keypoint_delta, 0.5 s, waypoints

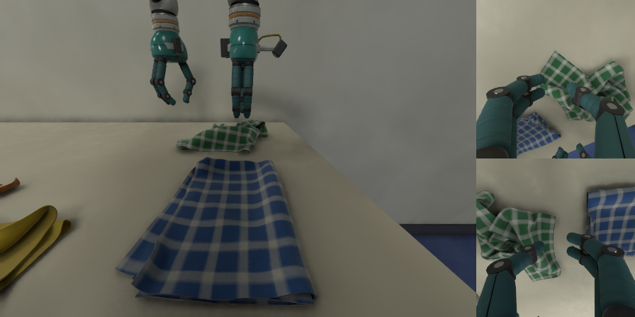R 10 57 387, -1 100 3, -6 3 -100, 32, tips 0 -25 146, 12 24 147, -12 24 147. L -169 41 476, 1 100 1, 65 -1 76, 31, tips 0 25 146, 12 -24 147, -12 -23 147. Base. Head 0 26. Camera 975, 0 44 90, 100 0 0

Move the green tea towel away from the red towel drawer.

R501566507505497505498501515t500500500i500500500m500500500 L492583500527498481488501524t500500500i500500500m500500500 B500500500
